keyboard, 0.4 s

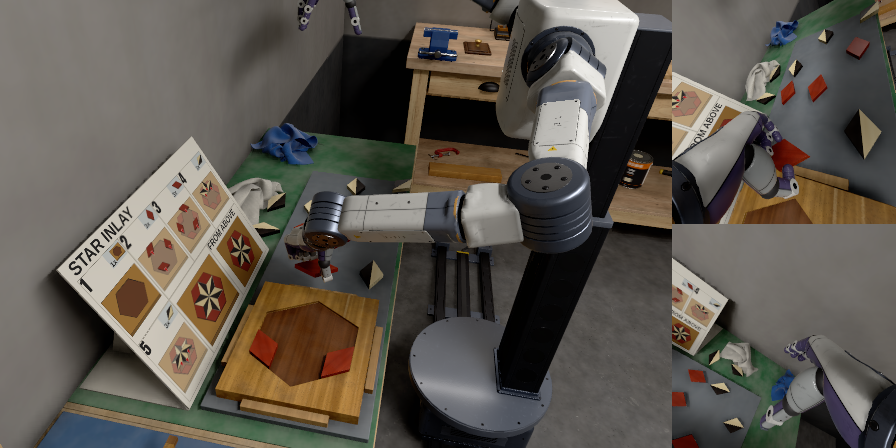R -2 268 1090, 0 100 0, -98 0 19, 96, tips 15 -12 123, 21 106 124, 4 106 125, -13 107 122, -28 104 102. L -12 644 755, 7 100 3, 44 0 -90, 24, tips 16 -20 107, 16 -73 108, 6 -45 63, -10 -43 57, -22 -42 52. Camera 711, 2 58 82, 100 -4 0

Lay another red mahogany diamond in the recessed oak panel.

L> d1 f11 s65 e5 l1 x15
